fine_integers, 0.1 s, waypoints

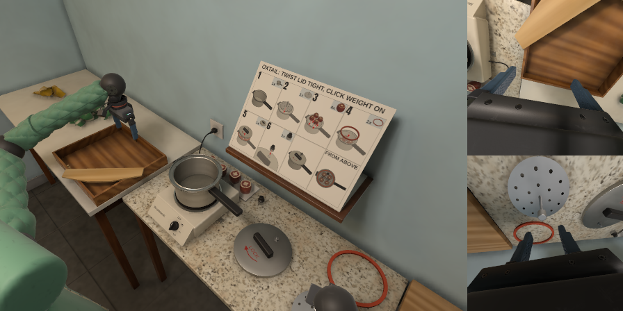R 577 -444 919, 46 8 -88, -18 98 0, 51. L 607 508 1021, 0 0 -100, 0 100 0, 110. Camera 173 -434 1716, 58 48 -66, 64 -76 1
57746,-44440,91853,-2349,26408,559,5140,60738,50759,102136,-1,-31396,10,11000

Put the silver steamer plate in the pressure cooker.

58743,-44220,90414,-2342,26412,561,5140,60712,50756,102159,-1,-31405,10,11000
